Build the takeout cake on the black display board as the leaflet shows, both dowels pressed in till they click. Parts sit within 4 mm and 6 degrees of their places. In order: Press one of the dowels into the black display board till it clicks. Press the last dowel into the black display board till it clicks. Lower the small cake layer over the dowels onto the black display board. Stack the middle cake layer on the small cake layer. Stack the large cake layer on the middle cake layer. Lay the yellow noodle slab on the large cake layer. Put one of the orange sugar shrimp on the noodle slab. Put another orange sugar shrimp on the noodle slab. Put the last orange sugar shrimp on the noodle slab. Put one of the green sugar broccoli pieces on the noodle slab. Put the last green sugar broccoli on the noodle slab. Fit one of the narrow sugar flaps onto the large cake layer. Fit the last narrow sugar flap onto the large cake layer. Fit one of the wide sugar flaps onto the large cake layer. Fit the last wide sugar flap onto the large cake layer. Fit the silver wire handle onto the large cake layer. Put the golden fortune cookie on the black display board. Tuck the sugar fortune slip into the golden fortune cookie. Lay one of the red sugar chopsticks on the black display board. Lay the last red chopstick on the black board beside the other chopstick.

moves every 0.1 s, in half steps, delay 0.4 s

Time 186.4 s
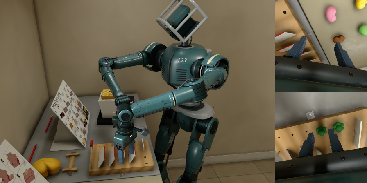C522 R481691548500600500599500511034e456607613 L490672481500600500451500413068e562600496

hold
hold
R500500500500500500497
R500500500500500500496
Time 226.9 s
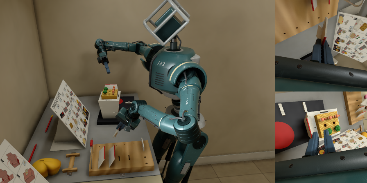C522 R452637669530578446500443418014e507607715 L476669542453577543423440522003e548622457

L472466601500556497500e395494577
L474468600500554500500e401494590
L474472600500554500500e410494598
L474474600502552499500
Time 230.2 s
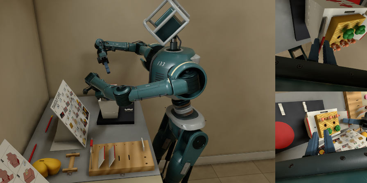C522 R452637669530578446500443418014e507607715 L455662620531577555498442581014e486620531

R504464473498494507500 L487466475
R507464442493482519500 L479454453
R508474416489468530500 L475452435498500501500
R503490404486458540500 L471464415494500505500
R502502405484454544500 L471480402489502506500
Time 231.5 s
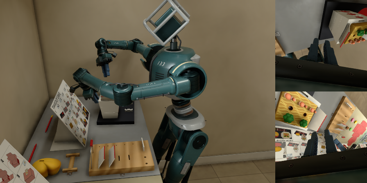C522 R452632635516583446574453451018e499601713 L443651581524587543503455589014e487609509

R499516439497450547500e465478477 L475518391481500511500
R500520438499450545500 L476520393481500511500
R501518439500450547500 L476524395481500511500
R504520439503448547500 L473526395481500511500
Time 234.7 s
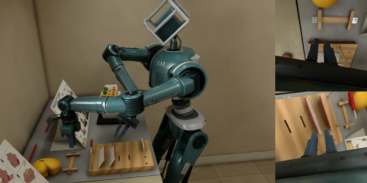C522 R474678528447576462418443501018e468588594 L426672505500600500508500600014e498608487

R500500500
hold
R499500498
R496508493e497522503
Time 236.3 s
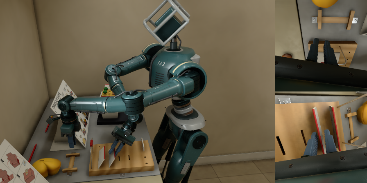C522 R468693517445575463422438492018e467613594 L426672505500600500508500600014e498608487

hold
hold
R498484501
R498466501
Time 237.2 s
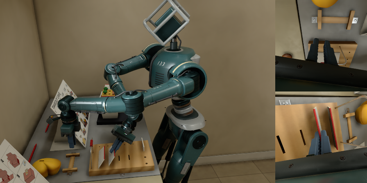C522 R468689517445575463422438492003e466610594 L426672505500600500508500600014e498608487

R487428576497558500500e490476519
R483440577499566498500
R482450575499570498500
R479456575499570498500e496476511
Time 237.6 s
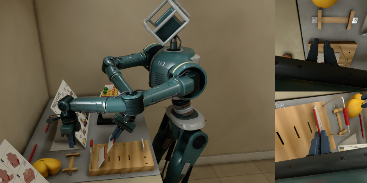C522 R468673523441575471421439503003e464600597 L426672505500600500508500600014e498608487

R477458576499570498500e500450513
R476460577500570500500e506432513
R475462580500570500500e508428519
R475466583499570498500e509428526
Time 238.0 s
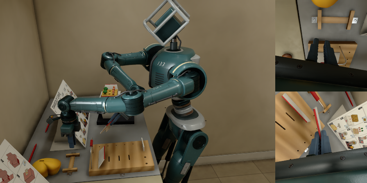C522 R465659539434575499430440540003e462596600 L426672505500600500508500600014e498609487

R474468584499570498500e511428532
R474468584499570498500e514430535
R474470584499570498500e506448545
R472472588499570498500e490472557
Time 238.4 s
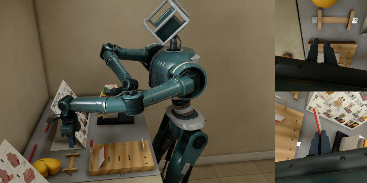C522 R460650556443576530459442570003e462583604 L426673505500600500508500600014e498609487

R473476590499568498500e482488567
R473478590500568500500
R473480590502568499500
R473482593500568497500
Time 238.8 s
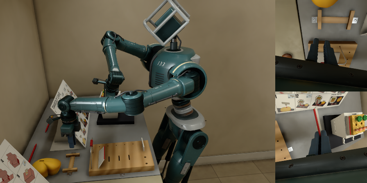C522 R454643574466577553499443582003e464569613 L426672505500600500508500600014e498609487

R473486595499568498500
R475492596500568500500e495504585
R475496596502566499500
R476504593502562499500
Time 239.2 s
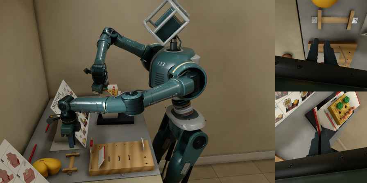C522 R448638594498578562540443572003e460567629 L426672505500600500508500600014e498609487

R477512592502560499500
R479524590502556499500
R481536583502546499500
R485552567500534500500
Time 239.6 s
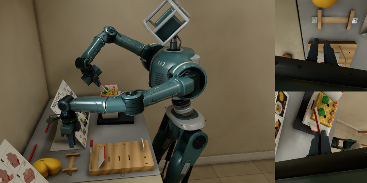C522 R442636615530578555570443543003e459568648 L426672505500600500508500600014e498608487

R490560547500524500500
R493552526500514500500
R496536511
R500518503e497516505
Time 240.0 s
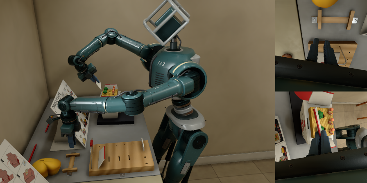C522 R438642635551578538581442511003e460575665 L426672505500600500508500600014e498608487

R500506500500500500500
hold
hold
hold
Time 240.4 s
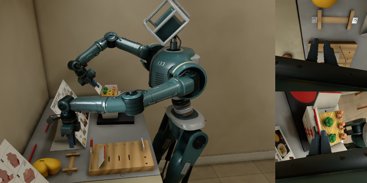C522 R436653642555578531581442501003e459581669 L426672505500600500508500600014e498608487

hold
R503510500
R506522501501502502500
R504524502
R500520500
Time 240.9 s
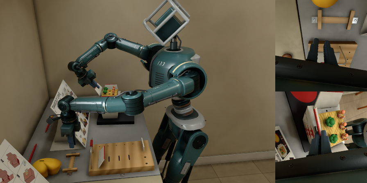C522 R436653642555577531581442501003e459582670 L426672505500600500508500600014e498608487

R500512500e496516501
hold
hold
hold
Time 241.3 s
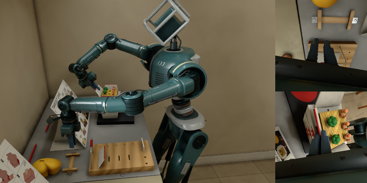C522 R437657643555578531582443499003e459584670 L426672505500600500508500600014e498608487

hold
R500506500
R501510502500502497500
hold
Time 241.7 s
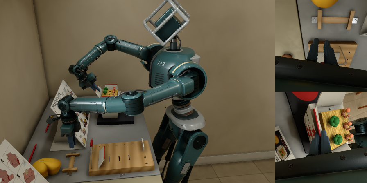C522 R437658642555578531582442500003e459586671 L426672505500600500508500600014e498609487

hold
R500500500
hold
R500502500
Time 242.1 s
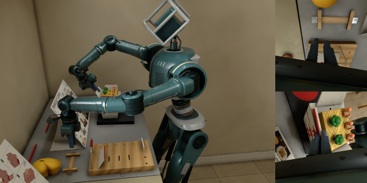C522 R437660643556577531581442499003e458586670 L426672505500600500508500600014e498609487

R500508500500498500500
R500514500498498501511
R500510500
hold
hold
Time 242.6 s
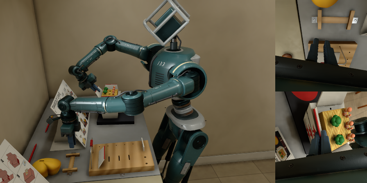C522 R437660643556577531581442499003e458587670 L426672505500600500508500600014e498609487

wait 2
R488484492 L507484502500512503504
R474464485500500503500 L515470506498526504500
R467442476495500512500 L523470509494544505500
R465428470486500524500 L531478513491560508500
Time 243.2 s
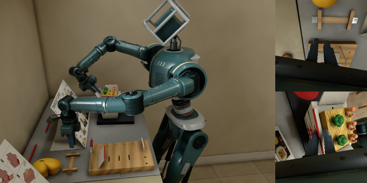C522 R437662643555577531581442500014e458587670 L426672505500600500508500600014e498609487

R484426472478500542500e541446549 L531486513491568508500
R508428472471500555500e564450587 L529492513489570506500
R529440476468500555500e572488606 L527494511487570506500
R539456481471500550500e569516599 L525496511485570504500
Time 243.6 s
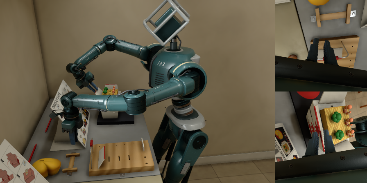C522 R432655639552580529584445501014e458585668 L429668506497600498527502596014e501606483

R537478488478500536500e556518571 L525500511486570501500
R530494493487500521500 L523500509484570503500
R517502496 L523500509484568503500
R506502498 L523500509483566501500
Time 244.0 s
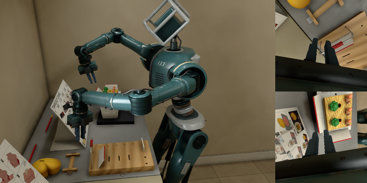C522 R433639633519598511598480509014e470577684 L435665509490599493571512569018e506603477

L523504509479568499500e511484491
R500502500500498500500 L523504509479568499500
L525504511477566498500
R501500502500500500500 L525504511477566498500
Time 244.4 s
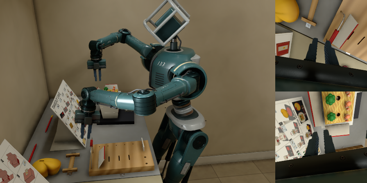C522 R439636632500600500600500510014e478580695 L440665511482598488596520521018e510602473

L523504509476566496500
L525506508473566496500
L525506508472566495500
L523508509472564495500
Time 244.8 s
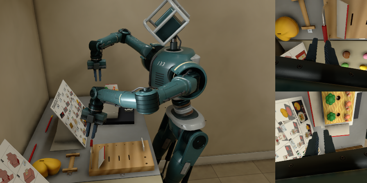C522 R439637631500600500599500510014e478580695 L446666514476596483593518468018e512600471

L523510509471562493500
L523510509470562491500e495482507
L523510509468562493500e494480508
L523510509467562491500
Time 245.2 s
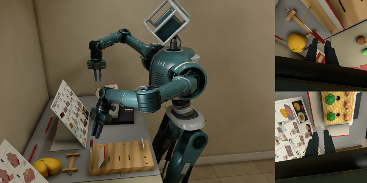C522 R439637632500600500599500510014e478580695 L451667516469593479565505424018e513598470

L522512508467562491500
L521514506465560490500
L519516507464560488500
L518518506461560488500
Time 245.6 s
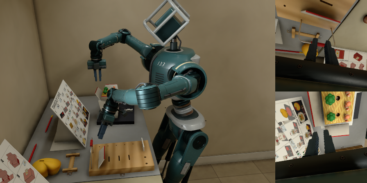C522 R439637632500600500599500510014e478580695 L456669518462589474522482404018e513595471

L517520504461558488500
L515522503461556488500
L511526501460556486500
L506530498459554485500
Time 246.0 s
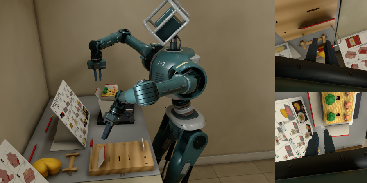C522 R439637632500600500599500510014e478580695 L461672520456585470476457413018e510592474

L501534494460550486500
L494534492466542487500
L488532489477530491500
L485526489485518494500
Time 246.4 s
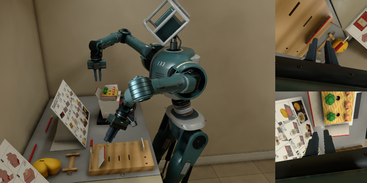C522 R439637632500600500599500510014e478580695 L464677520450580466439440448018e506590479

L492516494
hold
hold
L500498500500500500500
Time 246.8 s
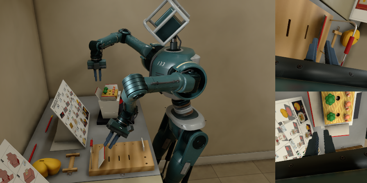C522 R439637632500600500599500510014e478580695 L463684519446575463423438487018e500590485

hold
L498502501
L493510501
L487518500500498500500
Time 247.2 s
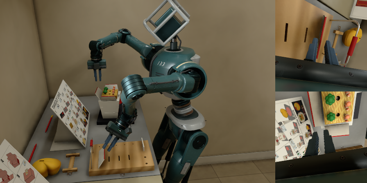C522 R439637632500600500599500510014e478580695 L462686518445575463422438491018e499591486

L483524496
L482524491
L484522490
L487518490
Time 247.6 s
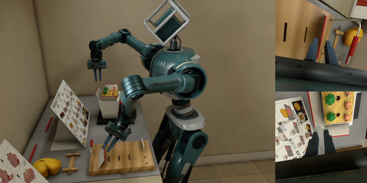C522 R439637632500600500599500510014e478580695 L461687518445575463422438491018e499592487

L493510495
hold
hold
L500500500500500500488
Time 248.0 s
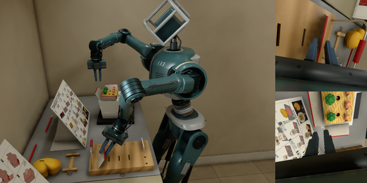C522 R439637632500600500599500510014e478580695 L457693516446575462422438490018e498595488

hold
hold
hold
hold
hold
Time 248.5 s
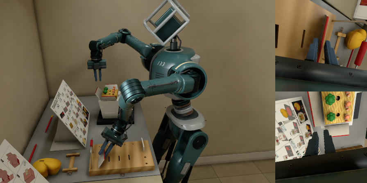C522 R439637632500600500599500510014e478580695 L456693516446575462422438490012e498596488

L500484500
L500468500
L502452499501498502500
L506442495504492502500
L514426491514478501500
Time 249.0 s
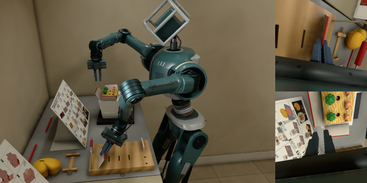C522 R439637632500600500599500510014e478580695 L456693516446575462422439490003e498596488

L517412489523462502500
L517410489530452501500
L516414492533446499500
L513416494535446495500
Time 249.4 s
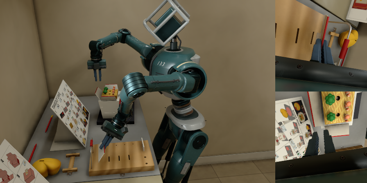C522 R439637632500600500599500510014e478580695 L457682515447576462423438485003e500589485

L507414496536446491500
L504414499537446488500
L501414504537448488500
L496414511537450485500
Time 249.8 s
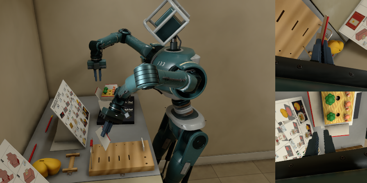C522 R439637632500600500599500510014e478580695 L461662513461584463436446445003e511577478

L490418519539452481500e507484505
L481432531535460479500e488486517
L475450539529468481500e474492524
L475478536518480488500
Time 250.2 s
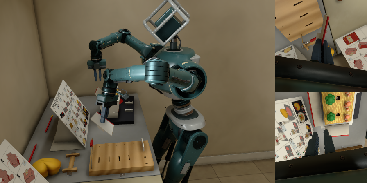C522 R439637632500600500599500510014e478580695 L462643513481595477462471412003e521572473

L482502525509490495500
L492508512
hold
L500500500500500500500
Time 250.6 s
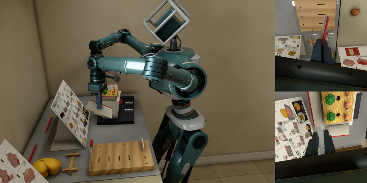C522 R439637632500600500599500510014e478580695 L457630520498600498487498401003e519569476

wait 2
B499500495
B498499487
R500500500 B496498477
B495498468
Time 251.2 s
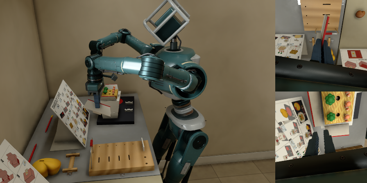C522 R439637632500600500599500510014e478580695 L456631522500600500489500401003e516570478

B493498459
L500500500 B492498451
B491497444
B490497438
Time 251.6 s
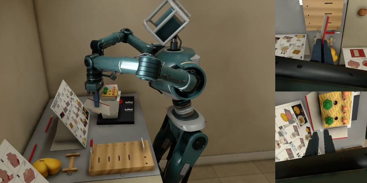C522 R441637636500600500600500506014e483580699 L454631526500600500485500401003e513570480

B489497432
B488497428
B488496425
B487496422
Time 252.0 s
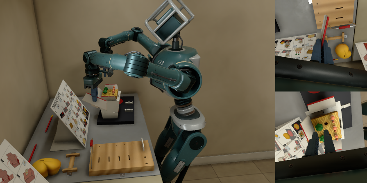C522 R452637654500600500600500492014e503580710 L449631544500600500471500404003e500570490

B487496420
B487497419
B487497421
B488496423
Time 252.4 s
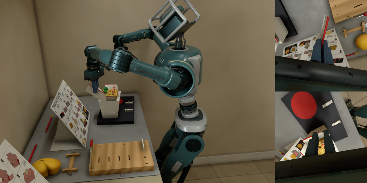C522 R473637678500600500596500470014e535580722 L446631571500600500451500413003e484570507

B489496427
B489497431
B489497436
B490497442
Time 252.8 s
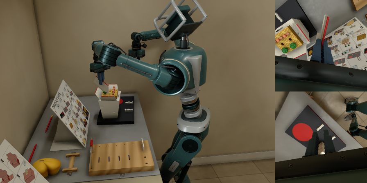C522 R503637699500600500585500448014e573580726 L450631602500600500431500427003e472570530

B492497449
B494498458
B495498466
B496499474
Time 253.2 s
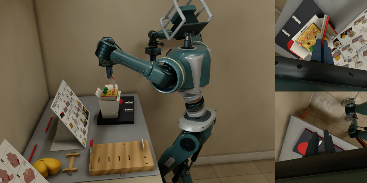C522 R532637711500600500572500431014e606580722 L459631627500600500417500444003e465570552

B497499484
B499500493
hold
hold
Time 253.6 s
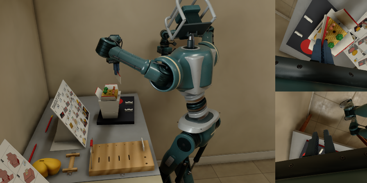C522 R551637715500600500562500422014e626580716 L468631642500600500411500455003e464570567

hold
hold
hold
hold
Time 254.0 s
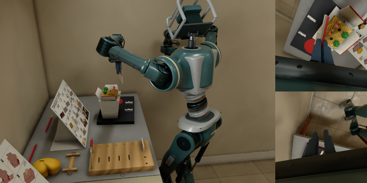C522 R555637715500600500560500420014e630580715 L470631645500600500409500458003e464570570

L502504496495504509500
L505510491487510519500
L505528488480516529500
L503546485472520539500
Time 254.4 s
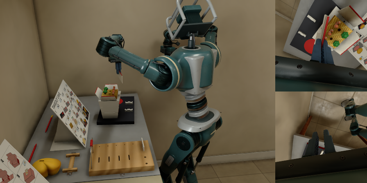C522 R555637715500600500560500420014e630580715 L470631645500600500409500458003e464570570

L503558485468522542500
L504562489466524541500e536496584
L503560495468522537500
L503552497475518529500
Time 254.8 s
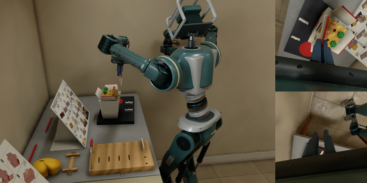C522 R555637715500600500560500420014e630580715 L471635642483598489408480467003e466568574

L503542497481512518500
L502528499489506509500
L501514502495502504500
hold
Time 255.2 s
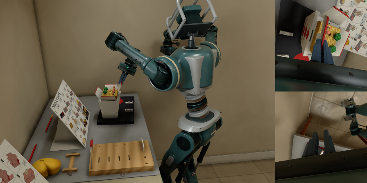C522 R555637715500600500560500420014e630580715 L472648641453584472415449492003e473567592

hold
hold
L498508504501502502500
L498516510
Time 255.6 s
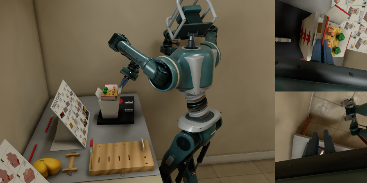C522 R555637715500600500560500420014e630580715 L472654641446578468418443499003e476571600

L498518507
L500516503
L500514500
L500512500
L498508501
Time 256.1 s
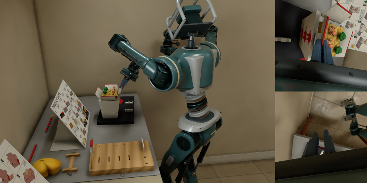C522 R555637715500600500560500420014e630580715 L472655641445578469418442500003e476572601

hold
hold
hold
L500506500
